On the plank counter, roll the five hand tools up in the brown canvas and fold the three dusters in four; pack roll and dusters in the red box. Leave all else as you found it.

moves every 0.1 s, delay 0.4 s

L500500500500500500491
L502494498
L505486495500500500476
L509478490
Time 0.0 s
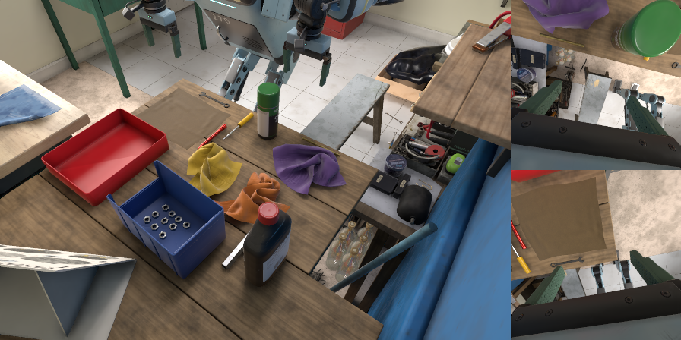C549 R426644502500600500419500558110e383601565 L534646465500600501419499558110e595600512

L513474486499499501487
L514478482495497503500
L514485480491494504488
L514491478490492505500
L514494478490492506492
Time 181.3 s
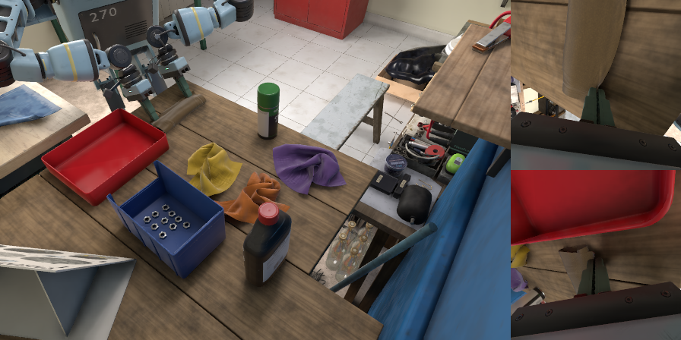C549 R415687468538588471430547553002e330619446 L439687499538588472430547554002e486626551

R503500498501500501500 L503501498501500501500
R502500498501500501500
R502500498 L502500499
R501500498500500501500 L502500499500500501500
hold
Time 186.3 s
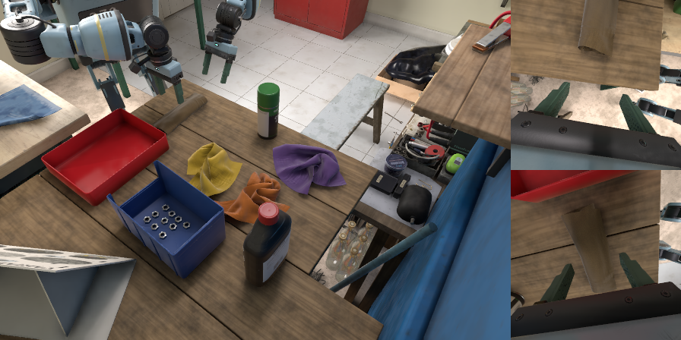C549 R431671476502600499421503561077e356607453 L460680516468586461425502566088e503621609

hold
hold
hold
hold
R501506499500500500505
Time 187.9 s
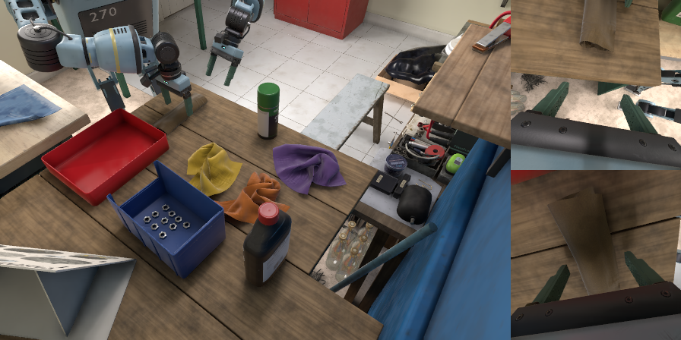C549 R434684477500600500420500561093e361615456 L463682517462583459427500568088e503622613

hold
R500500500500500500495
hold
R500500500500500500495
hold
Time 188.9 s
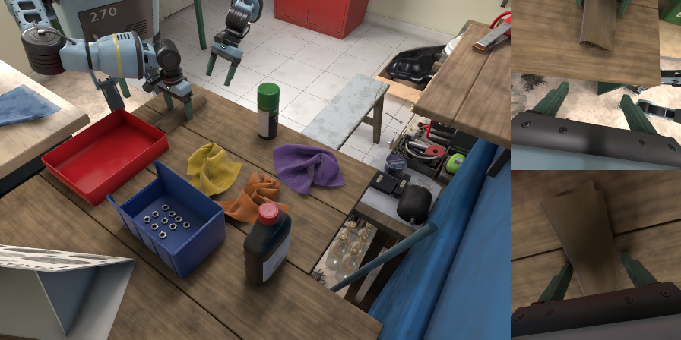C549 R434688477500600500420500560083e361617457 L463682517462583459427500568088e503622613

hold
R500500500500500500495
hold
R500500500500500500497
hold
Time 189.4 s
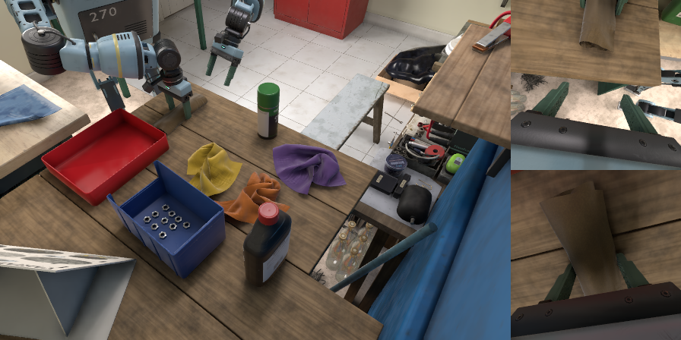C549 R434688477500600500420500560068e361617457 L463682517462583459427500568088e503622613

R500500500500500500495
hold
R499500500500500500497
hold
R500500500
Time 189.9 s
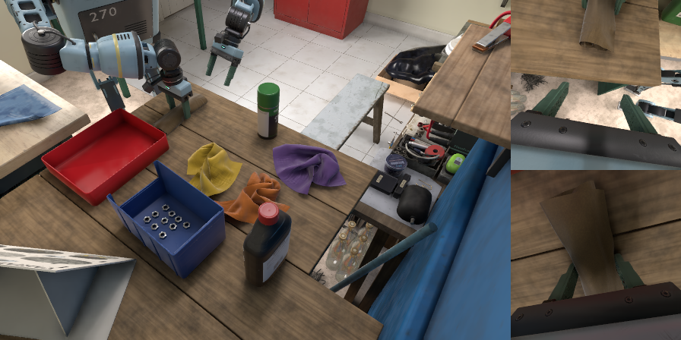C549 R434688477500600500420500560060e361617457 L463682517462583459427500568088e503622613

R500500500500500500495
hold
R500500500500500500497
hold
R500500500500500500495
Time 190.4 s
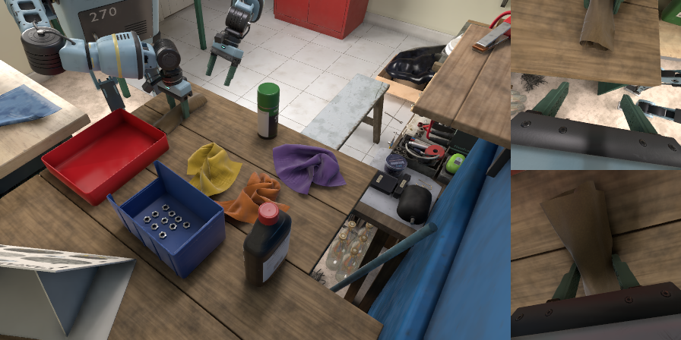C549 R434688477500600500420500560052e361617456 L463682517462583459427500568088e503622613

hold
R500501500500500500505
hold
R500501500500500501495
hold
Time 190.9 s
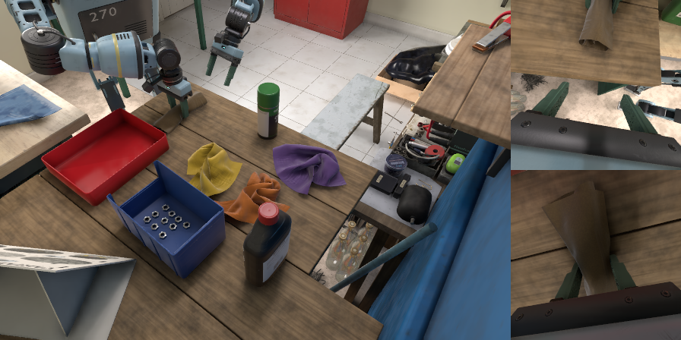C549 R434688477500600500420500560046e361617456 L463682517462583459427500568088e503622613

R500500500500500500495
hold
R500500500500500500495
hold
R500500500500500500495
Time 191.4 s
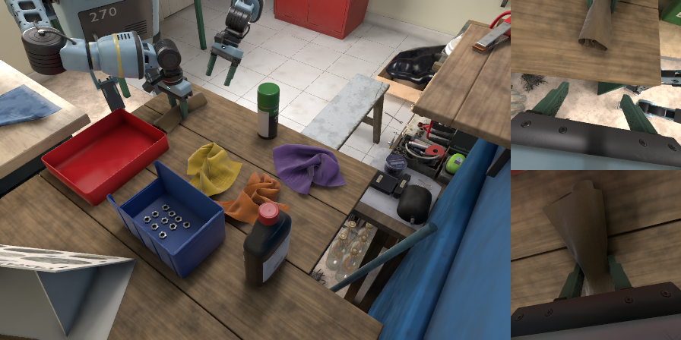C549 R434688477500600500420500561039e362617457 L463682517462583459427500568088e503622613

hold
hold
R500500500500500500495
hold
hold
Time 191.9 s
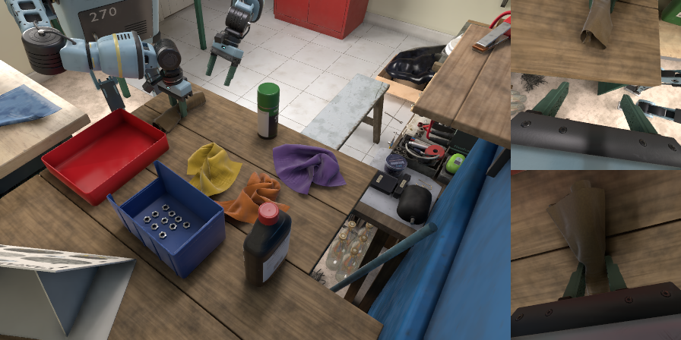C549 R434688477500600500420500560030e362617457 L463682517462583459427500568088e503622613

hold
hold
hold
hold
hold
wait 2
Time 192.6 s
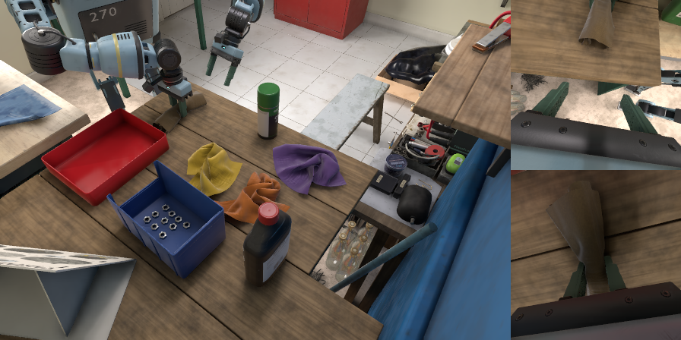C549 R434688477500600500420500561029e361617457 L463682517462583459427500568088e503622613

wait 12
R500500500500500500505
hold
hold
hold
hold
hold
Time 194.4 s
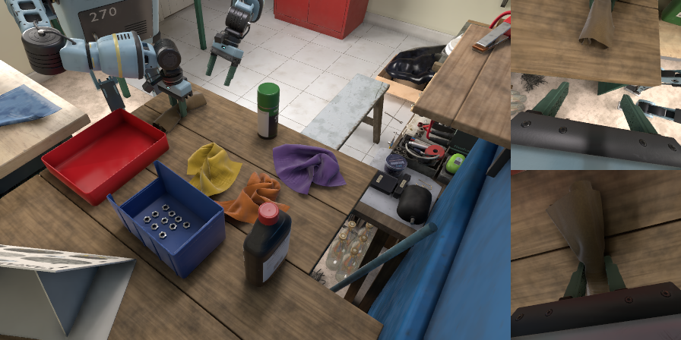C549 R434688477500600500420500561029e361617457 L463682517462583459427500568088e503622613

hold
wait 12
R500498500e500495499
R500496500
R501493500
R501491500500500499505
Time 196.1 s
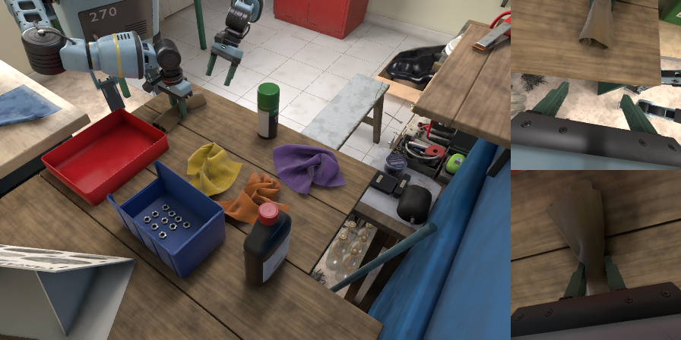C549 R434688477500600500420500561029e361617457 L463682517462583459427500568088e503622613

R500490500500500499505
R500490499500500500505
R500490499500500500505
R501491500
R501491500
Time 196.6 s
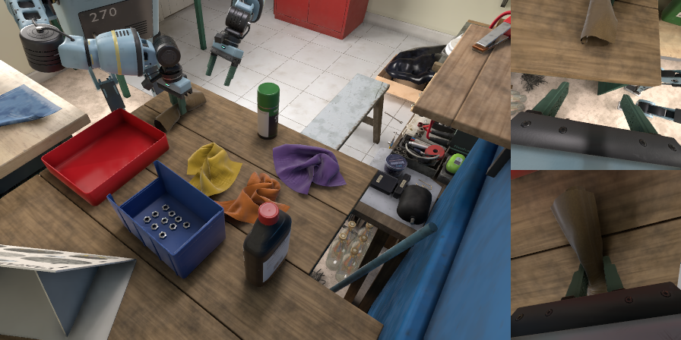C549 R434685477500600500420500560024e362615456 L463682517462583459427500568088e503622613

R500492500
R500493500
R500495500
hold
hold
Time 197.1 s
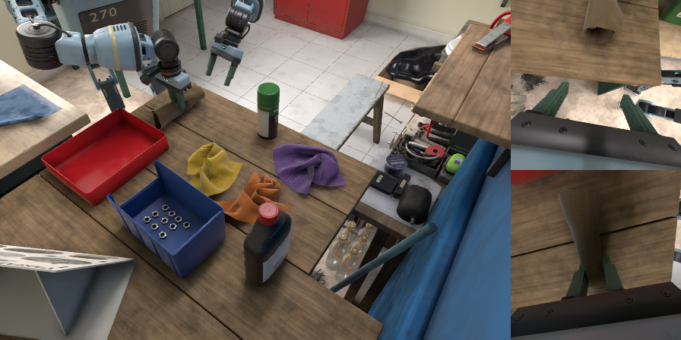C549 R434681477501600500420500560024e361613456 L463682517462583459427500568088e503622613

hold
hold
hold
hold
hold
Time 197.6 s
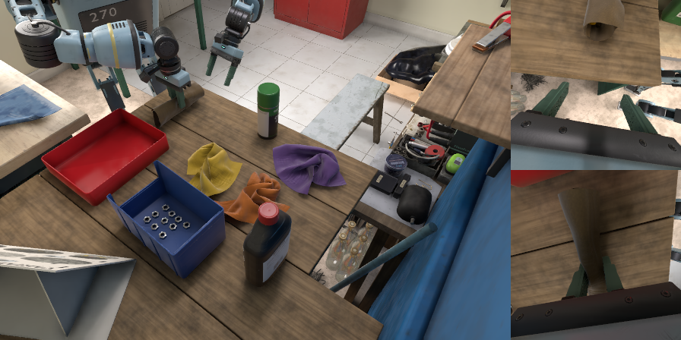C549 R434679477500600500420500560024e361612456 L463682517462583459427500568088e503622613

hold
R500492499
R500483499
R500476498
R499473497
R497472493
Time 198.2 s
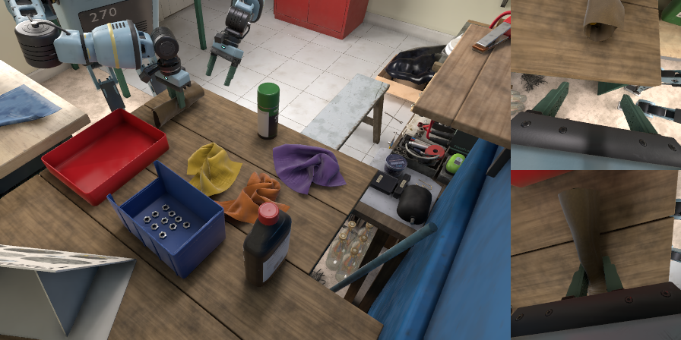C549 R434679477500600500420500560024e361612456 L463682517462583459427500568088e503622613

R495475488
R491482481499500500500
R488490476498500499500
R487496474498500498500
R487498474499500498500
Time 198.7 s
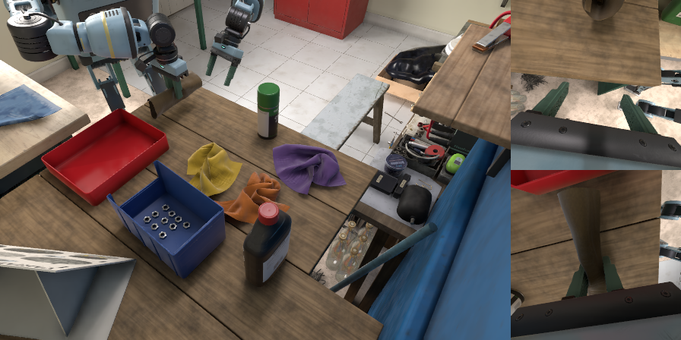C549 R434668475501600500420500560024e360606454 L463682517462583459427500568088e503622613

R487499474499500498500
R487499475499500498500
R486499475498500498500
R486498474
R486498474499500499500
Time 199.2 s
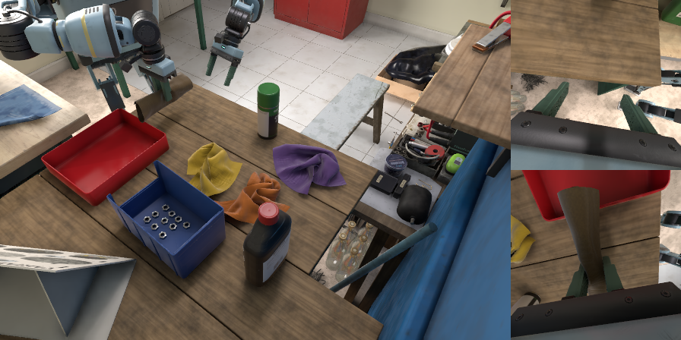C549 R428662463503600498420504560024e351603450 L463682517462583459427500568088e503622613

R487499474499500498500
R487500474498500497500e482496496
R486500474498500497500e482497496
R486499474497500497500
R487501474497500497500
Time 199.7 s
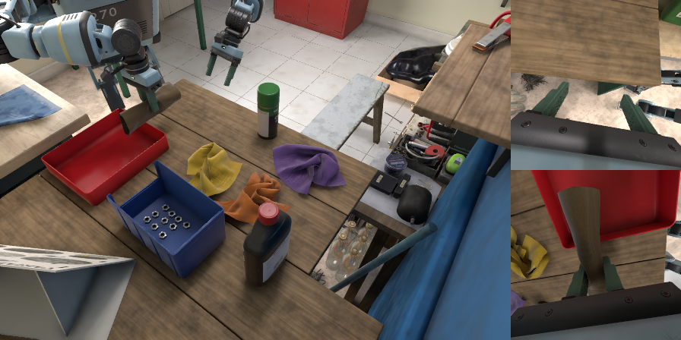C549 R420662449506600495420507560024e340603447 L463682517462583459427500568088e503622613

R488499473497500496500
R487501473498500497500
R487501474497500497500
R487501474497500496500
R487505476497500495505
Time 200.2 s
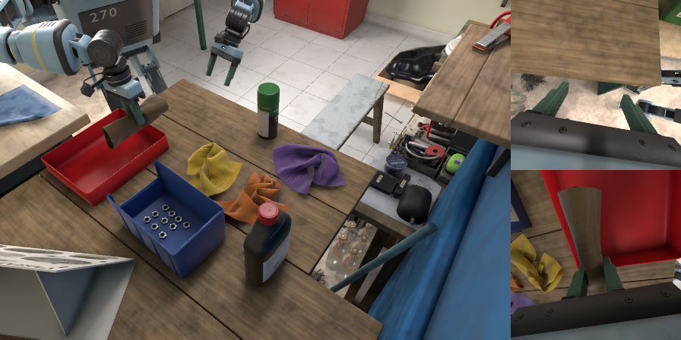C549 R413663435511599491421514560024e330603445 L463682517462583459427500568088e503622613

R488510478496500495505
R492518484495500494505
R496523490495500493500
R498524495495500494500
R499521497496500495500
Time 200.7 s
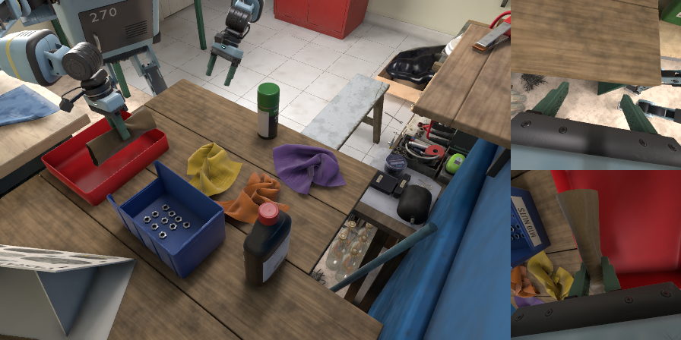C549 R406664421518597486422523559019e321605444 L463682517462583459427500568088e503622613

R500516500497500496500
R500510499498501497500
R500505500
R500501500500500499500
hold
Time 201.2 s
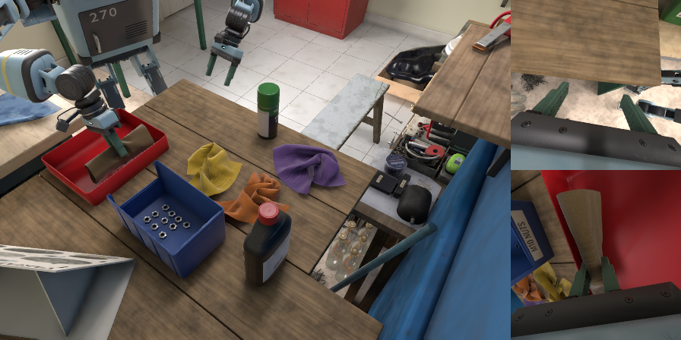C549 R404676416528593478425536556019e314612444 L463682517462583459427500568088e503622613

hold
hold
hold
R500500500499500499500
R500502500498500497500
